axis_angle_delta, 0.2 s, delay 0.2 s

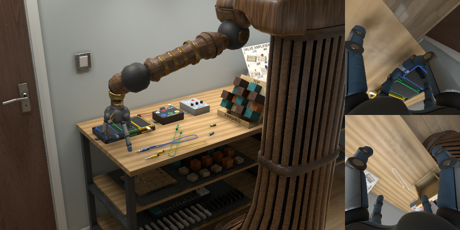R 411 -496 283, 0 0 -100, 0 100 0, 195, tips 0 -110 179, 109 0 179, 0 109 179, -109 0 179. L 515 577 41, 12 1 -99, -3 100 1, 11, tips 0 15 162, 125 0 173, 0 -16 162, -120 0 175. Base. Camera -1158 1356 938, 77 -51 -39, -55 -83 -1

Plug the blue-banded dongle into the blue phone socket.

right position: 0.0 0.0 0.0; index: 0.0 0.0 0.0; middle: 0.0 0.0 0.0; ring: 0.0 0.0 0.0
left position: 0.6 -0.2 -1.6; rotation: -0.39 -0.44 -0.81 1.2; gripper: 0.8; thumb: 0.0 -0.2 -0.1; index: 0.6 0.0 -0.3; middle: 0.0 0.2 -0.1; ring: -1.1 0.0 -0.6
base: 0.0 0.0 0.0
